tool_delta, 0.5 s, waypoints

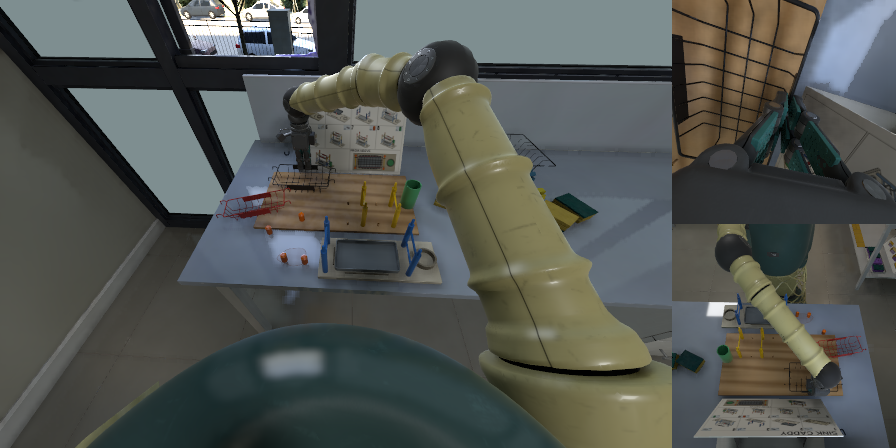R -124 521 751, 0 100 0, 5 0 100, 4. Camera 576, 0 76 65, 100 0 0

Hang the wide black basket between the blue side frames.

R499498468501500500496
